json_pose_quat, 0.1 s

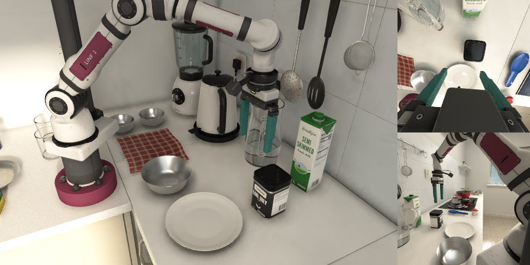R 469 85 219, 0 0 -100, 77 -64 0, 80. Camera 555 -565 618, -29 81 -51, 94 34 0
{"arm": {"position": [0.469, 0.085, 0.219], "rotation": [0.000, 0.907, 0.422, 0.001], "gripper": 0.080}}

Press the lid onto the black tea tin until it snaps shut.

{"done": true}
